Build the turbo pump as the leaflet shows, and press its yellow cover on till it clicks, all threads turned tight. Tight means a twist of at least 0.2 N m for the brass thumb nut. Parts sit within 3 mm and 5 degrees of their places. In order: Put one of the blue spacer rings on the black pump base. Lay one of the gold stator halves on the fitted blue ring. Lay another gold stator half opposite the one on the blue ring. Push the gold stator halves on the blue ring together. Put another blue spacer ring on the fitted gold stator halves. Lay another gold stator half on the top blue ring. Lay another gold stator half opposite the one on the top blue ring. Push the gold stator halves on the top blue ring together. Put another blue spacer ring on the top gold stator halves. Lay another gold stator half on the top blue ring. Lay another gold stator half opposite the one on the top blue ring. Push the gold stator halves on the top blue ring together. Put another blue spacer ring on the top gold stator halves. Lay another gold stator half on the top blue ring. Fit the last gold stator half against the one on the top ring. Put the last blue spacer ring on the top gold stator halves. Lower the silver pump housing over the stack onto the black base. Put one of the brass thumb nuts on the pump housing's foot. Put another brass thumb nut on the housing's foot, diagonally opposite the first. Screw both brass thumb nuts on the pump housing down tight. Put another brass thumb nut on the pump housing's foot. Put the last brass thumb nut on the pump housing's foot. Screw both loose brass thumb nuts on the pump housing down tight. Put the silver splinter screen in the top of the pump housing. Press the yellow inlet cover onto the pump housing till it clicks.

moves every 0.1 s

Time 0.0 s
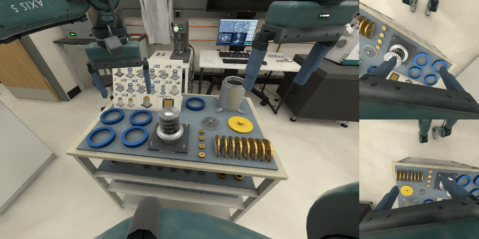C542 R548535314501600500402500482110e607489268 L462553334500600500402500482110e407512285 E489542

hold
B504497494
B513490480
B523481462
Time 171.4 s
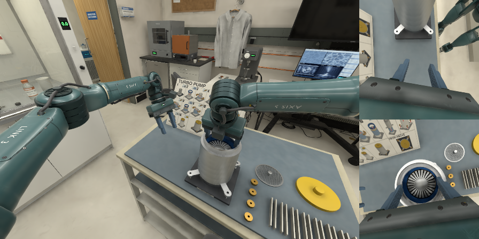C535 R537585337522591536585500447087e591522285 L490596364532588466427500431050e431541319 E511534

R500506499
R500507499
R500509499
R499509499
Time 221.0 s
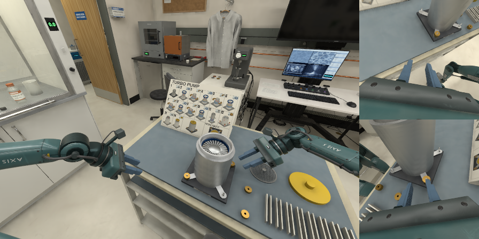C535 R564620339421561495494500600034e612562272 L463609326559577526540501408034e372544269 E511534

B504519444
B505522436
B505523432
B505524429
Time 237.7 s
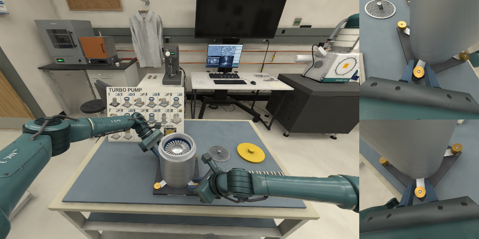C535 R512629321452577542566500575028e607565275 L484628354561571463448500414028e417559314 E511534

R516500484 L481499513
R515500490 L481499508e497496500
R508500502 L491499497e491494498
R495500512 L507500489
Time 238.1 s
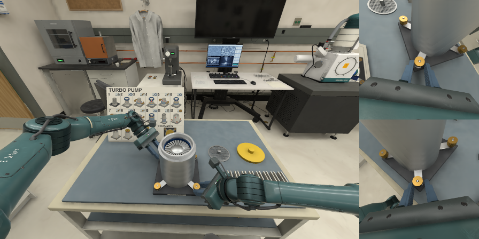C535 R517629317451576542566500575028e611564271 L478628356561571464449500414029e416558314 E511534

R484500517e484498517 L519500486
R485500511 L518501492
R493499498 L508501502
R506500488 L494500510
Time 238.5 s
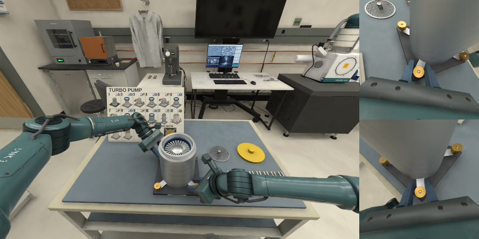C535 R512629321452577542566500575028e607564275 L484628353560571463448500414028e417558314 E511534

R515500483 L481499514
R515501490 L482499508
R507500502 L492499498
R494500513 L507500488
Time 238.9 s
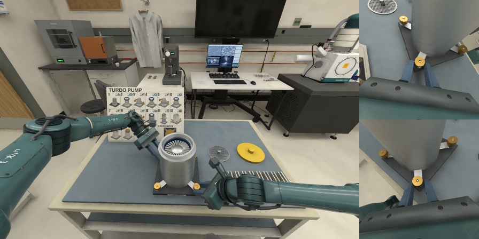C535 R517629317451577542566500575028e611564271 L478628356561571463448500414028e416559314 E511534

R484500517e483499517 L519500486
R485499511 L518501492
R492499499 L508501502
R506500488 L493500511
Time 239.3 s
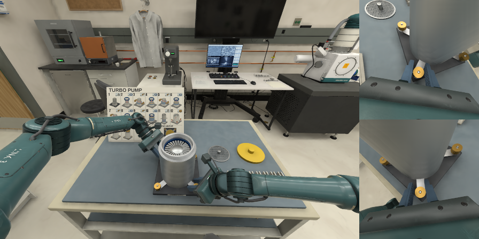C535 R512629321452577542566500575028e606565275 L484628353561571463448500414028e417559314 E511534

R516500483 L481500514
R515501489 L482499507
R508501502 L491499498
R494500513 L507500489
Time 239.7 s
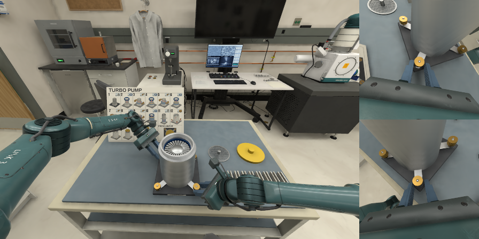C535 R517629317451577542566500575028e611564270 L478628356561571464449500414028e415559314 E511534

R485499517e484498517 L518501486
R491499509 L511501493
R501499498 L498501503
R504500494 L495500505
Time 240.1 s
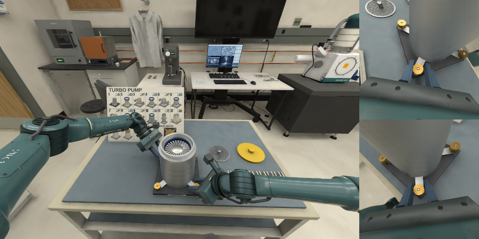C535 R514629320452577542566500575028e608564274 L482628354561571464449500414027e416559314 E511534

hold
R500500500
hold
hold
R507500497 L493500502
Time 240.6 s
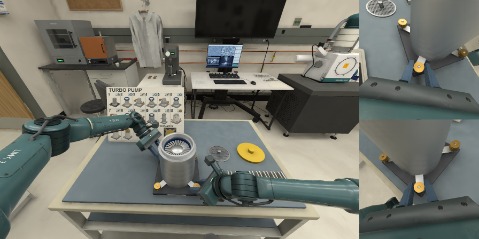C535 R514629319451577542566500575028e609564273 L482628355561571463448500414027e416559314 E511534

R512500496 L488500502
R500500504 L501500495
R488500514 L516501488e499495501
R485500510 L517501492
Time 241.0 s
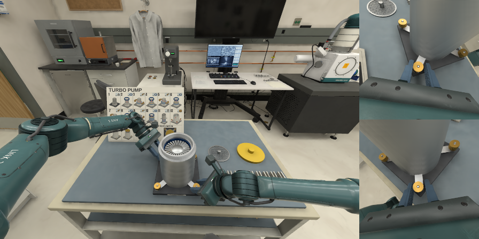C535 R514629321451577542565501576029e608564274 L482627353561571464449500414028e415558314 E511534

R492499499 L508500503
R505500487e507500493 L494500511
R516500483e516495486 L481500513
R515501490e514495488 L482499508
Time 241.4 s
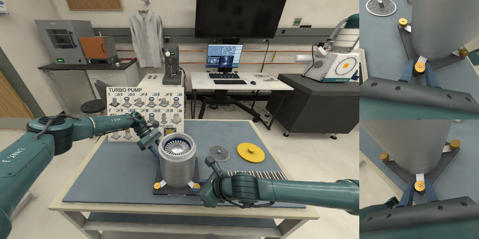C535 R515629318452576543566500575028e610564272 L480628356560570463448499415028e418559315 E511534

R507500502 L492499497
R494500512 L507500489
R484500517 L519500486
R485499510 L518501492
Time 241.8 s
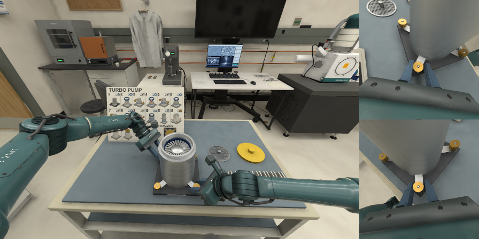C535 R514629321451577542565501576028e608564274 L482627354561571464449500414029e415558314 E511534

R492499499 L508501502
R505500488 L493499511
R516501483 L481499513
R515501489 L482499508
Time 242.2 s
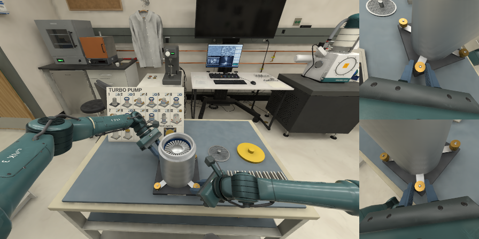C535 R515629318452576543566500575029e610565272 L480628356560571463448499415028e417559314 E511534

R508500502e505492498 L492500497
R495500513 L507500489
R484500517 L519500486
R485499510 L518501491
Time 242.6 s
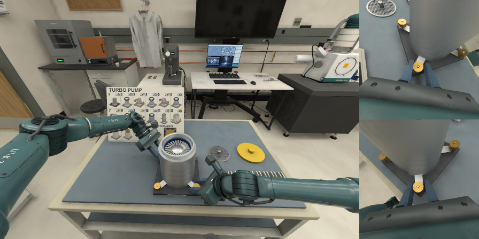C535 R514629321451577542565501576028e608564274 L482627354561571464449500414029e415558313 E511534

R492499499 L509501501
R506500488 L493500511
R516501483 L481499514
R515501489 L481499508
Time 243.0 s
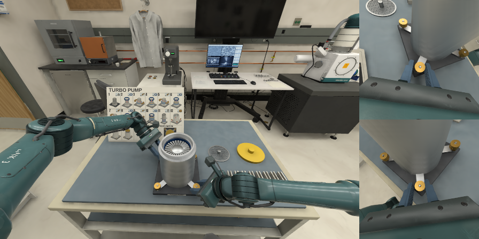C535 R515629318452576543566499575028e610565272 L480628356560570463448499414028e417559314 E511534

R508500501e505492498 L492500497
R495500513 L507500489
R483500517 L519500486
R485499511 L517501492
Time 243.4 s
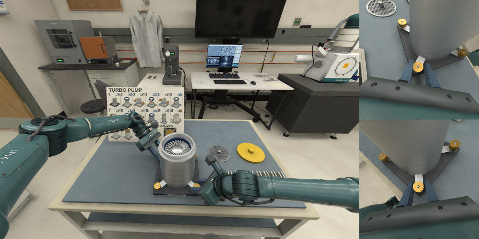C535 R514629321451577542565501576028e608563274 L482627354561571464449500414029e415558313 E511534

R492499499 L508501502
R506500487 L493500511
R516500483 L481499514
R515501490 L483499508e497497499
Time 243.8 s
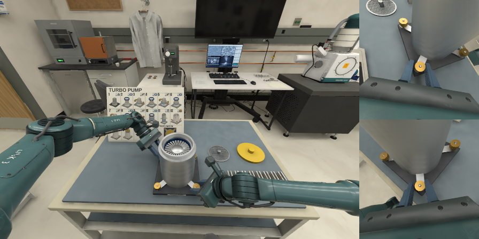C535 R515629318452576543566499575028e610565272 L480628356560570463448499415029e417560314 E511534

R508501501 L492499497
R494500512e493494510 L507500489
R484499518 L519500487
R485499510 L517501492
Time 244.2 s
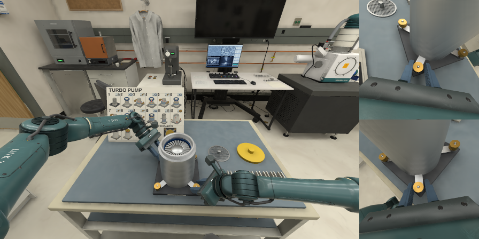C535 R514629321451577542565501576029e608563274 L482627353561571464449500414028e415558314 E511534

R493499498 L508501502
R505500488 L494500511
R516500483 L481500514
R515500490 L482499508
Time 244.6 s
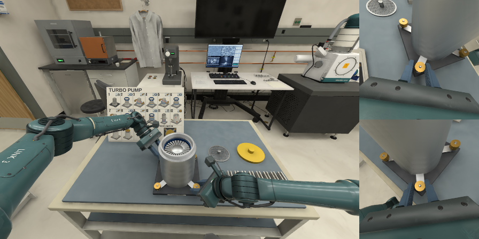C535 R516629318452576543566500575028e610564272 L480628356560570463448499415029e418559314 E511534

R507500502 L492499498
R495500513 L507500489
R485500516e484498517 L518501487
R491500509 L510501494
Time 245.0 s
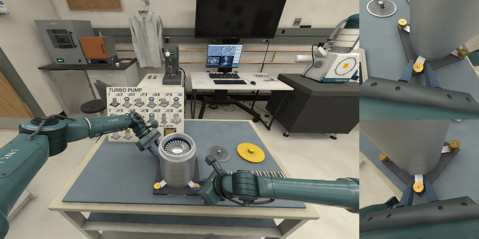C535 R514629321451577542565501576028e608563274 L482627354561571464449500414028e415558313 E511534

R501500497 L497501503
R504500494 L495500505
hold
hold
